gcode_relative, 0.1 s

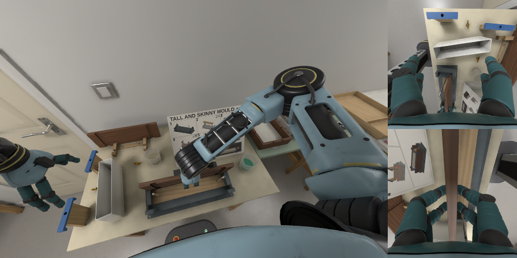R 317 -40 1053, 20 2 -98, -98 1 -20, 9, tips 19 -13 131, 19 12 131, -19 13 130, -19 -13 131. L 344 339 1176, 0 0 -100, 100 0 0, 112, tips 19 66 131, 19 -66 131, -19 -66 131, -19 66 131. Base. Head -13 50. Camera 129 -16 1574, 62 -15 -77, -23 -97 0

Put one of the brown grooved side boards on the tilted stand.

T1 G91 G1 X0.5 Y0.0 Z-2.2 A-0.6 B-0.4 C0.0 S0.0
